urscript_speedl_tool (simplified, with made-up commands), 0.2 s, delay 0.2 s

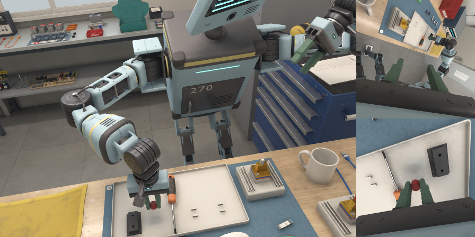R -124 690 482, 1 100 0, -100 1 -10, 20. L 329 381 717, -64 71 -29, -64 -71 -30, 55. Base. Camera 740, -4 61 79, 100 7 0

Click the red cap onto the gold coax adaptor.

right: speedl(in_tool([-0.031, -0.173, -0.124, 0.00, 0.00, 0.00]), a=5)
right: rq_move(233)
left: speedl(in_tool([0.000, 0.000, 0.000, 0.00, 0.00, 0.00]), a=5)
left: rq_move(128)
set_base([0.000, 0.000, 0.00])
